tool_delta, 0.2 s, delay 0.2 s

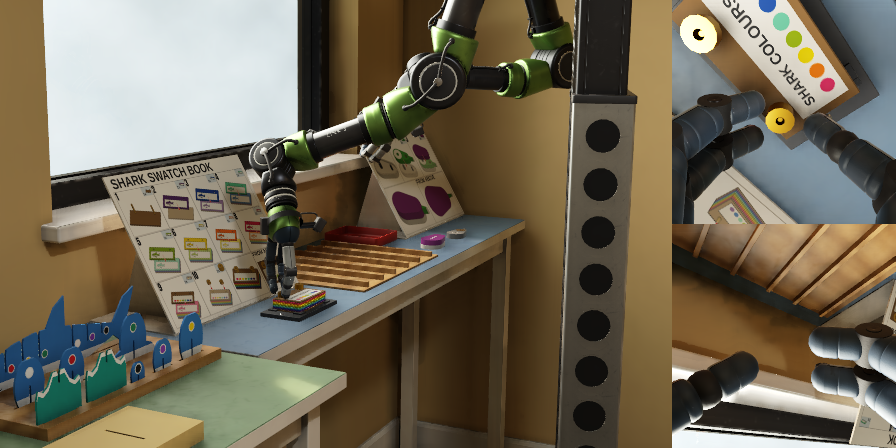R 63 269 2329, -52 85 -5, 21 7 -98, 27, tips 0 -22 129, 12 21 130, -12 22 130. L -97 460 1900, -1 100 0, 33 0 -94, 23, tips 0 21 145, 12 -20 147, -12 -19 146. Base. Camera 1270, 0 18 98, 100 0 0

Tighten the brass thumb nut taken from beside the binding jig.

R500500500500500500501t500499500i500500500m500500500 L502499499499501387501t500500500i500500500m500500500
